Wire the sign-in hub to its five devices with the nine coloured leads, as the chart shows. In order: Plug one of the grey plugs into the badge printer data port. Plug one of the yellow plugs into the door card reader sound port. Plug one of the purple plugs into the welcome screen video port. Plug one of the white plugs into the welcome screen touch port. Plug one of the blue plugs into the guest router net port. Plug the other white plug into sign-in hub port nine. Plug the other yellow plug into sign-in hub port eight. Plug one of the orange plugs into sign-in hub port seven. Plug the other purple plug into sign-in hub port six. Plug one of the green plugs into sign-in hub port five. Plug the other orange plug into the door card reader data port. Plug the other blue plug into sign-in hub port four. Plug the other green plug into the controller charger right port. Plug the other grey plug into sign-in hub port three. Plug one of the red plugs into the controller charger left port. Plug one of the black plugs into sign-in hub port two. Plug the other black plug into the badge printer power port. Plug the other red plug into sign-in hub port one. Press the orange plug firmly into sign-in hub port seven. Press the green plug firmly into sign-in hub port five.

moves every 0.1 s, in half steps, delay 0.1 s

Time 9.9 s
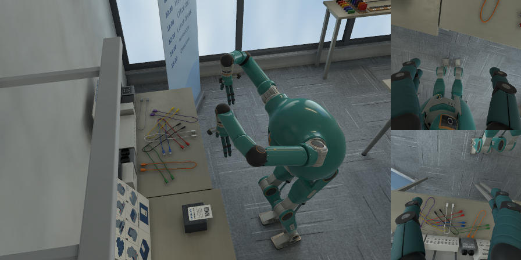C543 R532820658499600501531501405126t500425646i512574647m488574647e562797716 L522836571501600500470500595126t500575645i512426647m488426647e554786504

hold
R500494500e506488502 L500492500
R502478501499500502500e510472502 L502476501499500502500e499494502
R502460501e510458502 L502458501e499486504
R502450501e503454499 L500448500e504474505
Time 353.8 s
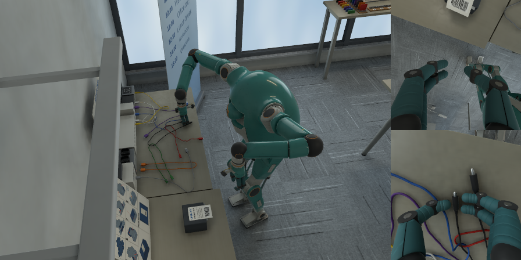C543 R462893681500600500535500406017t500483629i512518630m488516631e487808747 L534836509498600505461495592030t500524645i512477646m488477646e609772503

R500506500t500505500i500495500m500495500
Ri500495500
Ri500495500m500495500
Rt500503500i500495500m500495500
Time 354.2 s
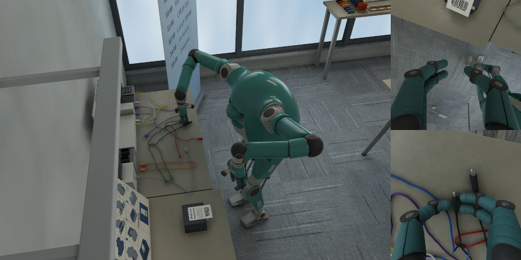C543 R462894681500600500535500406010t500486630i512514631m488513631e487808747 L534836509498600505461495592030t500524645i512477646m488477646e609772503

Rt500498500i500495500m500499500
Rt500499500i500499500
Rt500503498i500498498m500497498
Rt500506497i500497498m500495498
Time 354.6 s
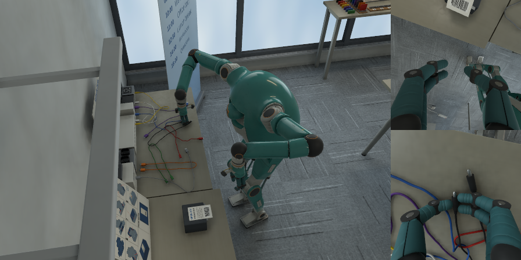C543 R462894681500600500535500406008t500486630i512511631m488511631e487808747 L534836509498600505461495592030t500524645i512477646m488477646e609772503

Rt500508496i500495497m500493497
hold
Ri500495498
hold
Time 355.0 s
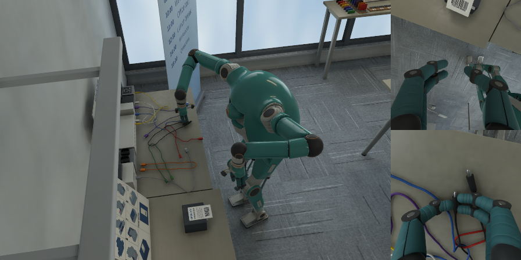C543 R462894681500600500535500406005t500488629i512510630m488509630e487808747 L534836509498600505461495592030t500524645i512477646m488477646e609772503

hold
hold
hold
hold
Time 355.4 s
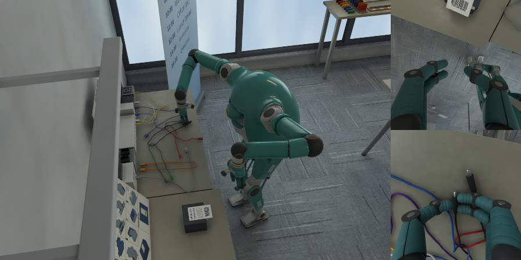C543 R462894681500600500535500406005t500488629i512510630m488509630e487808747 L534836509498600505461495592030t500524645i512477646m488477646e609772503

R497474501
R492444497501500498500
R478422490506500487500
R465412483511500474500t500505498i500496499m500495498
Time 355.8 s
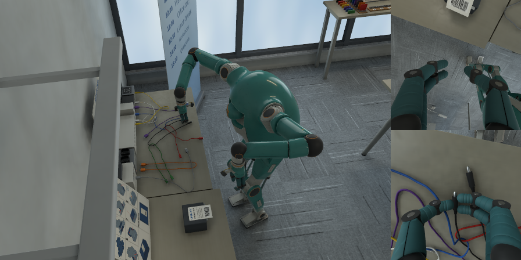C543 R461888681500600500534500406005t500488629i512510630m488509631e487805747 L533836509498600505461495592030t500524645i512477646m488477646e609772503

R454412475513496463500t500505497i500496498
R446418472516488460500t500506497i500495498m500494497
R438424469517474461500t500507496e426516403
R432434468518460464500i500495497e425490387
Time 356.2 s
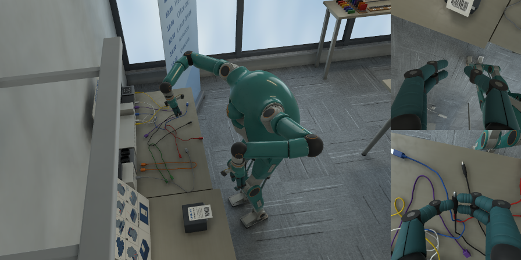C543 R453869677524597510538500408005t500488629i512510630m488509631e476807736 L533836509498600505461495592030t500524645i512477646m488477646e609772503

R421448477517448473500i500494497e437470388
R415464492511438484500e454456405
R416484512505428493500e475444438
R422506531496424502500e492446477
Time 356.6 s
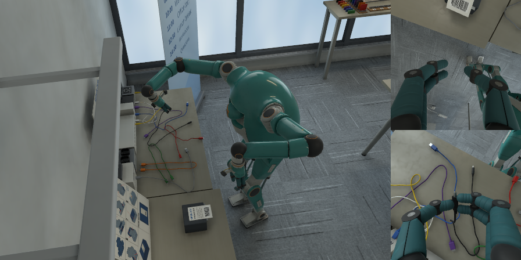C543 R436857673535588533570499429004t500488629i512510630m488509631e462802714 L533836508498600505461495592030t500524645i512477646m488477646e609771503

R436528553484432509500e511466530
R455548568475446512500e529488571
R479566576468456512500
R499572572463464508500
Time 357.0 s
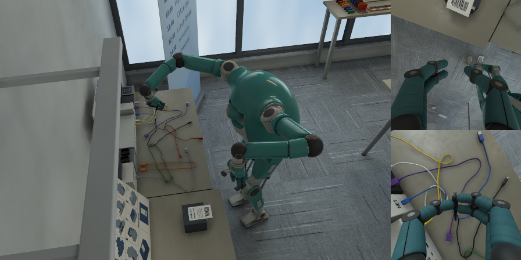C543 R422862683512592537596499471004t500488629i512510630m488509631e464795717 L534836509498600505461495592030t500524645i512477646m488477646e609771503

R515576566461476507500
R526576557462486505500
R531572546469492503500
R529566535476496503500
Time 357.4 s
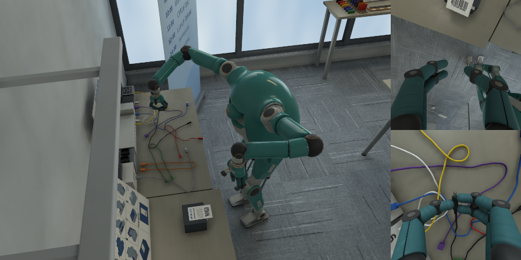C543 R424878697501599512600500491004t500488629i512510630m488509631e476794737 L534836509498600505461495592030t500524645i512477646m488477646e609771503

R518554520484498501500
R508538510i500495498
R503520502t500505497i500496498m500495497
hold
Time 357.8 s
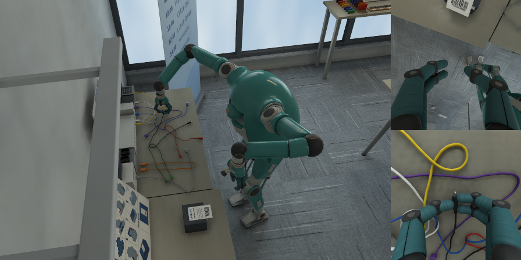C543 R428890702500600500600500493004t500488629i512510630m488509631e481796742 L534836509498600505461495592030t500524645i512477646m488477646e609771503

hold
hold
R497500483502504501500
R491500467504510501500
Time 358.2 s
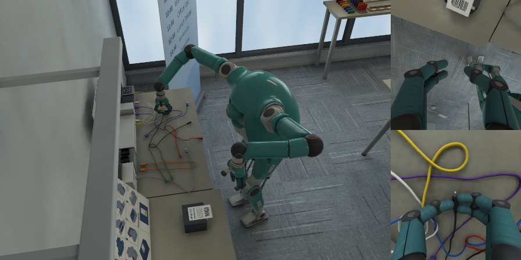C543 R428891702500600500600500493005t500488629i512510631m488509631e481796742 L534836509498600505461495592030t500524645i512477646m488477646e609771503

R490500459507512500500
R490500454507512500500
R490500454504510501500
R489500456503508499500
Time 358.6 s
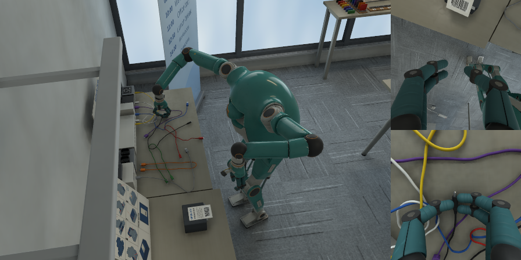C543 R426891694500600504599500485005t500488629i512510631m488509631e476800737 L533836509498600505461495592030t500524645i512477646m488477646e609771503

R489502456500506500500
R491504457
R493504461497502501500
R493504468
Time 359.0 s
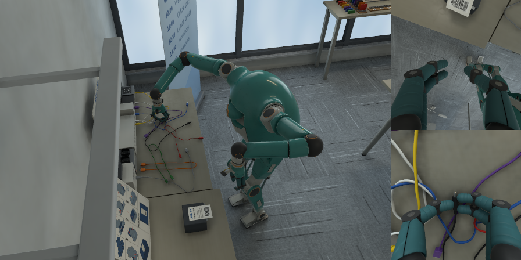C543 R424891684501600504598500480005t500488629i512510631m488509631e472803731 L533836509498600505461495592030t500524645i512477646m488477646e609771503

R495502482500502500500
hold
Rt500503498i500497498m500497498
hold
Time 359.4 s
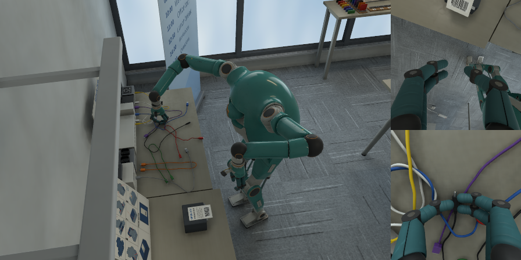C543 R423892680501600504598500479005t500488629i512510631m488509631e470805728 L533836509498600505461495592030t500524645i512477646m488477646e609771503

Ri500497499
Rt500501499i500500499m500500499
Rt500497500i500505500m500505500
Rt500493501i500508500m500508500
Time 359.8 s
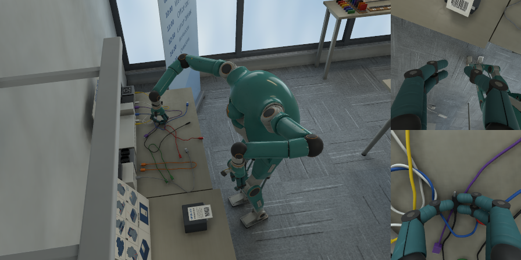C543 R423892680501600504598500479005t500488629i512510631m488509631e470805729 L533836509498600505461495592030t500524645i512477646m488477646e609771503

Rt500493500m500508500
Rt500496500m500505500
hold
hold
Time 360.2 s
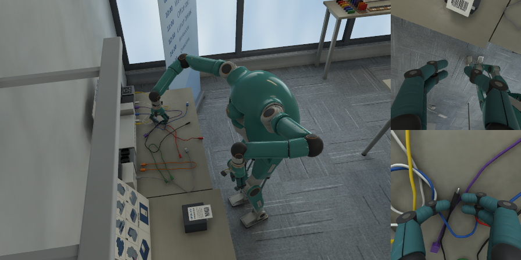C543 R423892680501600504598500479019t500481629i512517631m488517630e470805729 L534836509498600505461495592030t500524645i512477646m488477646e609771503

hold
hold
R500494500
R500472500
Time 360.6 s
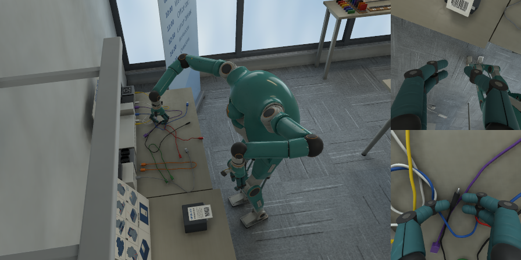C543 R423892680501600504598500479020t500481629i512518631m488518630e470805729 L534836509498600505461495592030t500524645i512477646m488477646e609771503

R498448496500502500500
R492442480497512501500
R483452461497526501500t500505500i500496500m500496500
R472472442499542502500t500503499i500499499m500499499e475500458
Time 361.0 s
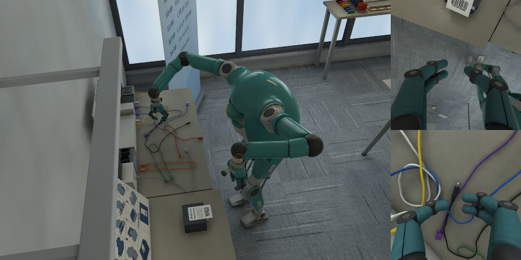C543 R423883678501600503597500475020t500481629i512518631m488518630e471801729 L534836509498600505461495592030t500524645i512477646m488477646e609771503

R465492427498554503500t500504498i500497499m500497499e468510444
R465500427498552503500t500499500i500499500m500499500
R470498435498544503500t500502499i500498499m500498499
R475498448498532503500t500504499i500496499m500496499
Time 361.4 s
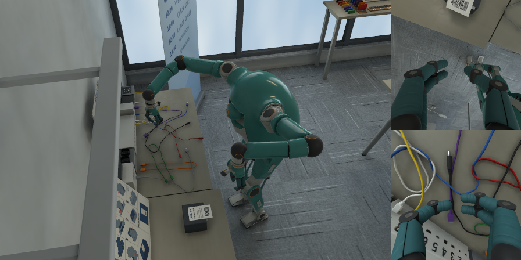C543 R416879664500600500582500443014t500485628i512515630m488515630e464803718 L533836509498600505461495592030t500524645i512477646m488477646e609772503

R483500464498518503500t500500501i500500501m500500501
R491500482499508502500t500501500i500498500m500498500
Rt500499501i500500501m500500501
hold
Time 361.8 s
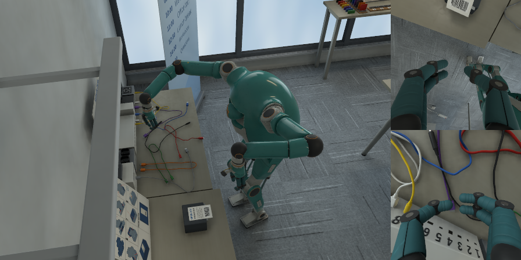C543 R412879656499600499572500430011t500486629i512514630m488514630e462805711 L533836509498600505461495592030t500524645i512477646m488477646e609772503

hold
hold
R489508480501484503500t500497500i500502500m500502500
R479516461503466507500
R474522450503454509500
